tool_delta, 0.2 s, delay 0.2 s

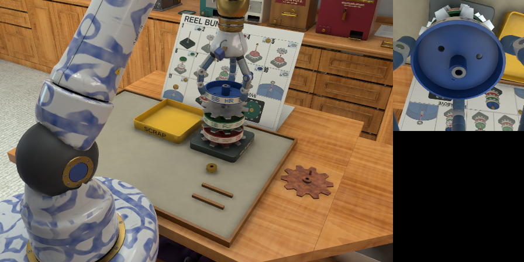R 79 392 847, -3 100 -4, -66 1 75, 104, tips 0 -61 147, 53 29 147, -50 29 147. Base. Camera 572, 0 53 85, 100 -1 0

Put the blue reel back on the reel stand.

R500500509500498501485t500508500i487494501m510494500 B500500500
